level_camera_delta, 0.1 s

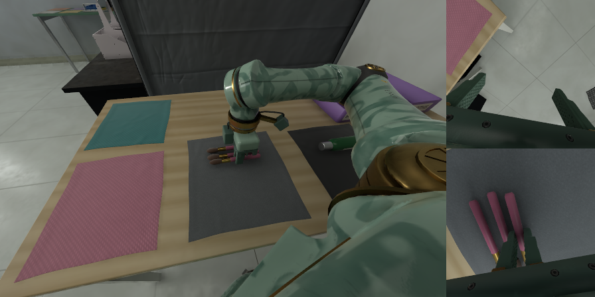R 44 344 268, -1 100 0, 17 0 -99, 12. L -541 158 11, 0 100 0, -76 0 -64, 110. Base. Head -40 49. Camera 370, 0 75 66, 100 0 0

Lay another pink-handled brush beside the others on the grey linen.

R500507500500500500488 L500500500 B500500500
